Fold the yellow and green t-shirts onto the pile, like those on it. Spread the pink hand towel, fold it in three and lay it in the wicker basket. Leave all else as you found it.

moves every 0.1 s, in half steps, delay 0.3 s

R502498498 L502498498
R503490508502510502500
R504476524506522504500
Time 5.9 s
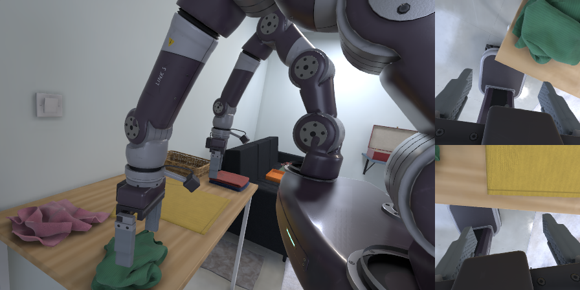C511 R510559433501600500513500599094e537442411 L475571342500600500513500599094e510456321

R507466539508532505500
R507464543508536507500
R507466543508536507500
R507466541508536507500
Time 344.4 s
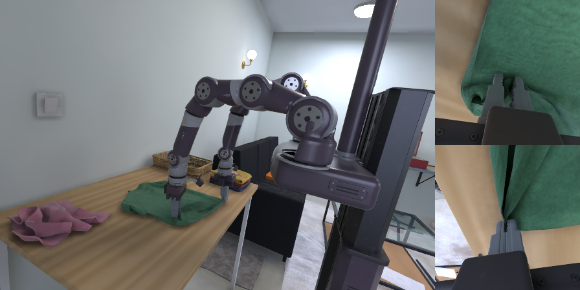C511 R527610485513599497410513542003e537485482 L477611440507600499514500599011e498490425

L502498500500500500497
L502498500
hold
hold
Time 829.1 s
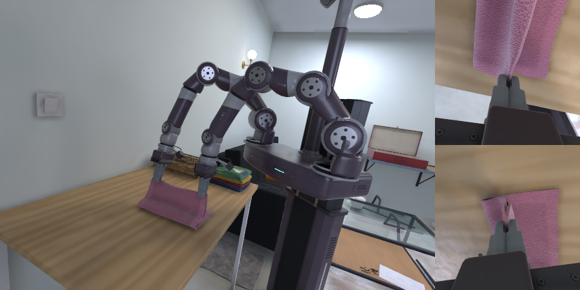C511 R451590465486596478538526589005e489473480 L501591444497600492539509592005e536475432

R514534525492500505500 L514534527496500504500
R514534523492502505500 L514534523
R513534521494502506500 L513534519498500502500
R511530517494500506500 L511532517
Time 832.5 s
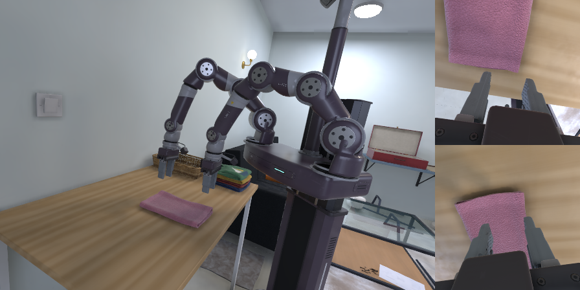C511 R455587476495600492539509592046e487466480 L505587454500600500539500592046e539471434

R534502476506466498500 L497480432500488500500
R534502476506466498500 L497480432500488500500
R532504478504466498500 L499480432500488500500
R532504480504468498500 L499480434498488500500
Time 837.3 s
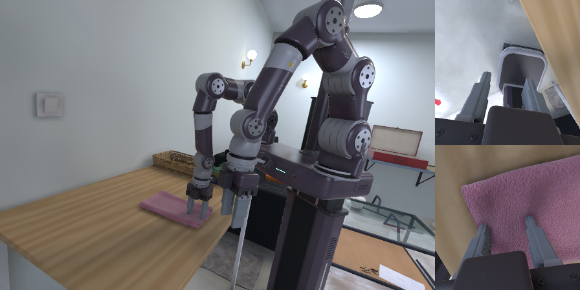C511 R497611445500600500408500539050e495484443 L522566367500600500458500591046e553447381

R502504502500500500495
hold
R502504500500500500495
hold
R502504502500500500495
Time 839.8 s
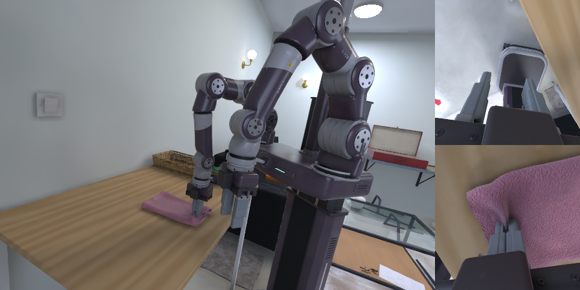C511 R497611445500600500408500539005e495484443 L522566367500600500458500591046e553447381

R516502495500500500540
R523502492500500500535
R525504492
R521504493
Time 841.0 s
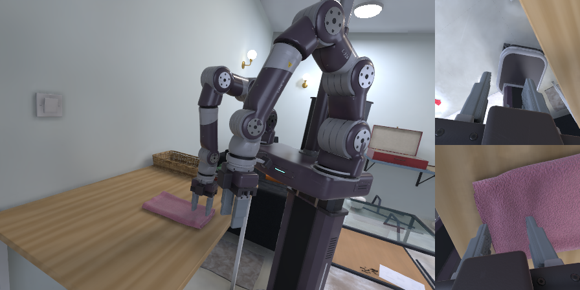C511 R500602444500600500408500539051e499475443 L522566367500600500458500591046e553447381

hold
hold
hold
R500500500 B500501499
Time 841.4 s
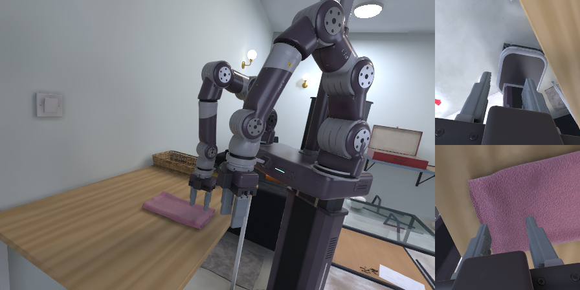C511 R499600444500600500408500539051e499473444 L522566367500600500458500591046e553447381

R498500500 B500502498
R498498500 B499502497
R498498502500498500500 B499503497
R498498502 B499503497
R498498502500498502500 B499504496
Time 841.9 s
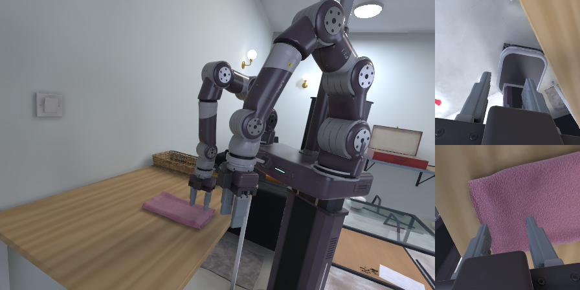C511 R499601444500600500408500539051e499473444 L522566367500600500458500591046e553447381

R496500502500498502500 B499504495
R494500502500498500500 B499505494
R494498502500496500500 B499506493
R492498501 B498507492
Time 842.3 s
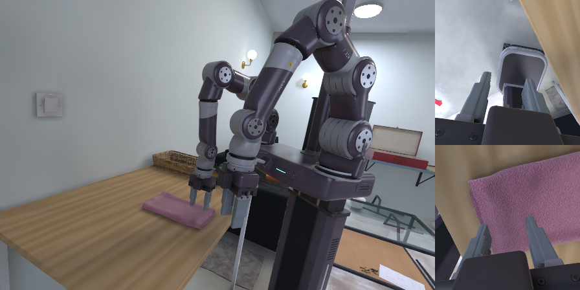C511 R499600444500600500408500539051e500473444 L522566367500600500459500591046e554447380

R492498501500498500500 B498507492
R492498501500496500500 B498507492
R492498503 B498508491
R490500503500496500500 B498509490
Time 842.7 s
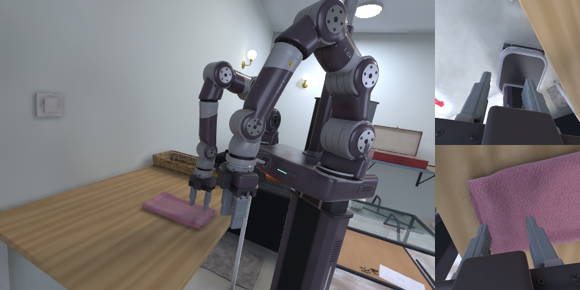C511 R499601444500600500408500539051e501473445 L522566366500600500461500592046e554447379

R490500501500496500500 B498509489
R490498501500496500500 B498510489
R488498501500496500500 B497510489
R488498503500494500500 B497511488
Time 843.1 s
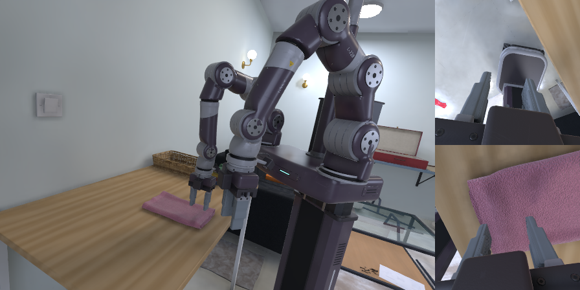C511 R499601444500600500408500539051e502473446 L522566365500600500463500593046e554447377

R488498503500494502500 B497511487
R486498503500496502500 B497512486
R486500505500494500500 B496514484
R489498511498494500500 B495515483
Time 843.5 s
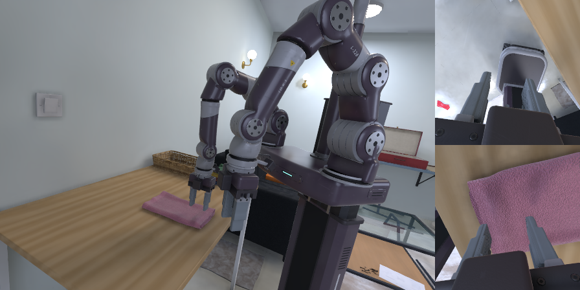C511 R498600444500600500408500538051e504473446 L522566364500600500466500594046e555447375

R493498516498494502500 B495515483
R495500518498494502500 B496514484
R489500517498494500500 B497514485
R479502511498494500500 B497513485
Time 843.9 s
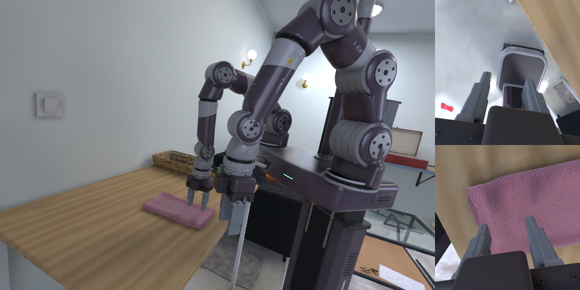C511 R497600443500600501408500539051e507473449 L520566361501600501470500596046e557445374

R476504504498494500500 L496502506500500500500 B498513485
R478502502498494498500 B498514484
R480500505498494498500 B497515484
R482500503498492500500 L504500502 B496515483
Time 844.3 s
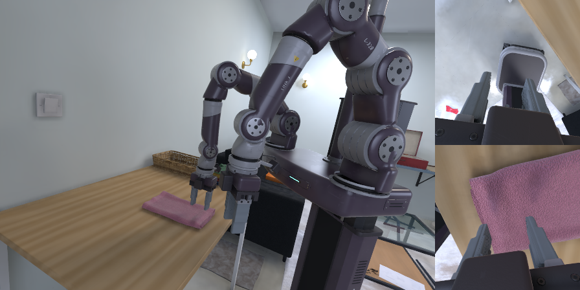C511 R499600445499600501408499539051e510473449 L522565361500600500475500597046e558445371

R482500501498492502500 B495514482
R478502500498492500500 B495514482
R474504498498492498500 B495515482
R472502496500492498500 B496516481
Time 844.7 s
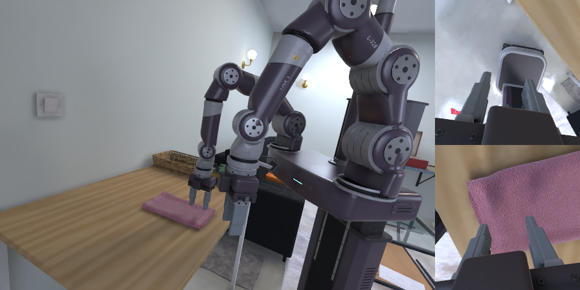C511 R499600445500600501408500539051e513474448 L522565359500600500480500598046e557446367

R474500498500492500500 B496517480
R478500500500492502500 B497518480
R478500500500492502500 B497519480
R478498502500492500500 B497519480
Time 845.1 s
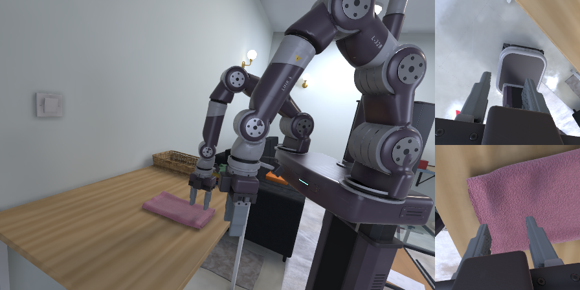C511 R499600445500600500408500539051e516475448 L522565359500600500485500599046e556447362

R478498502500492500500 B496519480
R480498505500494500500 B496518480
R480498505500492500500 B496518480
R480498505500492500500 B496518480
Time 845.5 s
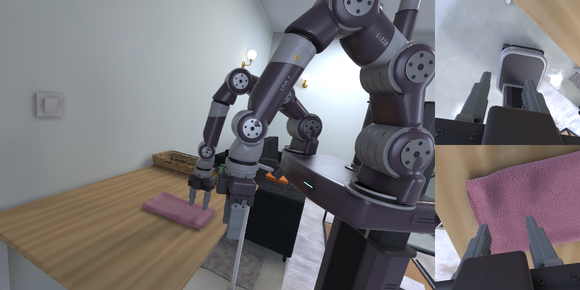C511 R498601445500600500408500539051e520477446 L520566356500600500491500600046e555447358

R478498502500492500500 B495518479
R478498502502492502500 B495518479
R480498503502492502500 B496518480
R480498503500492500500 B496518480
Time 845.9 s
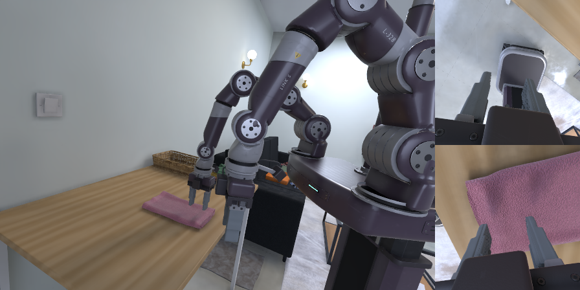C511 R498601445501600500408501539051e524478445 L520565354500600500497500600046e555447354

R478498502500492500500 B496518480
R478498504500492500500 B495518479
R480500503500492500500 B496518480
R480498503500492502500 B496518480
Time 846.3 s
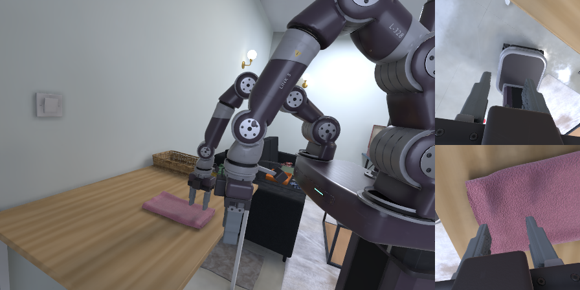C511 R498600445500600500408500539051e528480443 L519566352500600500503500600046e554447350

R480498503500492502500 B496517480
R478498502500492500500 B495517480
R480498503500492500500 B496517480
R480498503500492500500 B496517481
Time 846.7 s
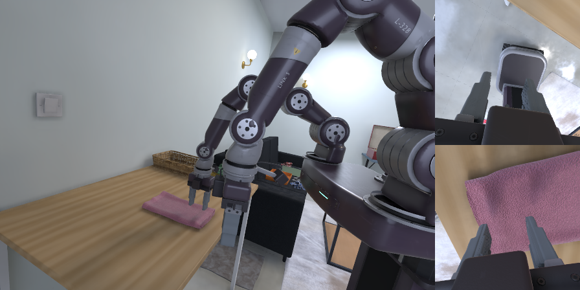C511 R498601445500600500408500539051e530481442 L519565350500600500508500600046e553447347

R480498503500494500500 B496517481
R480498503500494502500 B496517481
R482498503500492502500 B496516481
R482498503500492500500 B496516482
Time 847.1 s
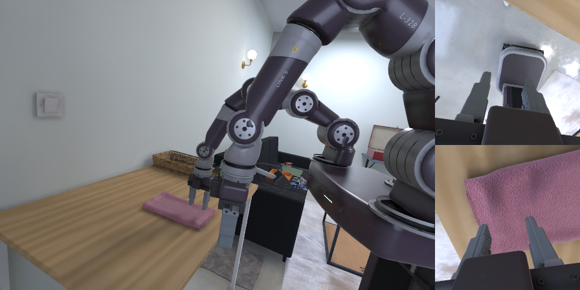C511 R498601445501600500408501539051e535484439 L518565349500600500514500599046e552447343

R482498503500492500500 B496516482
R482498503500494502500 B496516482
R482498501500494500500 B496515483
R482498503500494500500 B497515484
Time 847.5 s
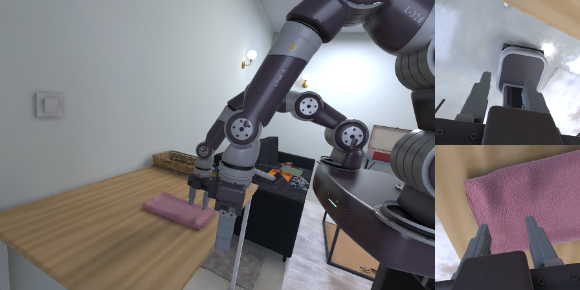C511 R498600446500600500408501539051e538486436 L517565347500600500520500598046e551447339

R484498503500494500500 B497514484
R484498503500494502500 B497514484
R484498501502494500500 B496513484
R486498501502494500500 B497513485
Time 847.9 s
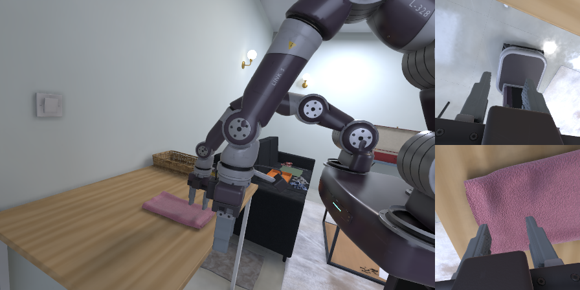C511 R498601446501600500408501539051e540489434 L516565346500600500525500597046e549447336

R486498501500494500500 B497513485
R486498503500494502500 B497513486
R486500503500494502500 B497512486
R486498501500494500500 B497511487
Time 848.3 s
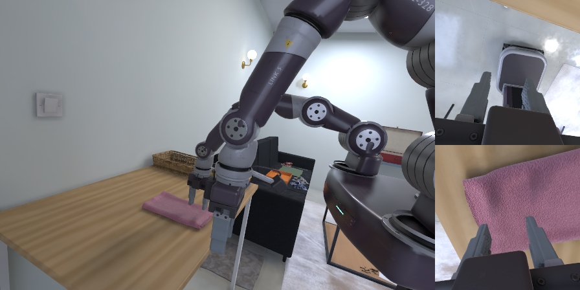C511 R498600446501600500408500540051e542491431 L515565345500600500529500596046e548447333

R490498501500496500500 B497511488
R490498501500496500500 B497510489
R488498501500496500500 B498510489
R488498501500496500500 B498509489
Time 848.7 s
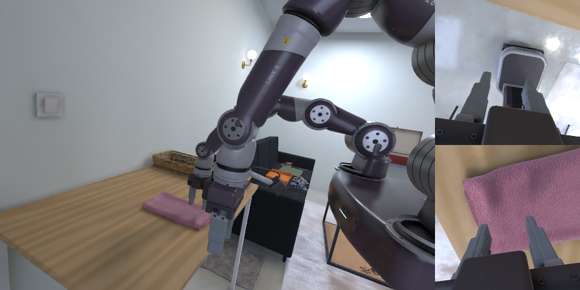C511 R498601446501600500408501539051e544494429 L514566343500600500533500595046e547447331

R492498501500496502500 B498509490
R492498501500496502500 B498508490
R494498502500496500500 B498508491
R492498501 B498507492
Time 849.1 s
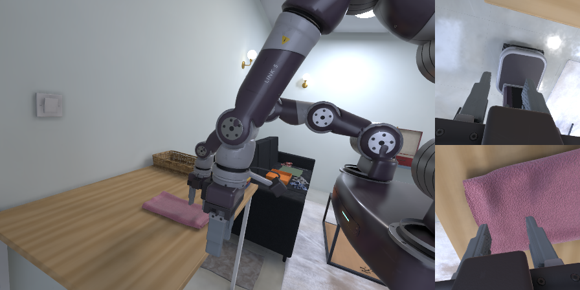C511 R498601446501600500408501540051e546496427 L514566343500600500536500593046e546447329

R492498499500498500500 B498507493
R494498500 B499506493
R496498500500496500500 B499505494
R496498502 B499505495
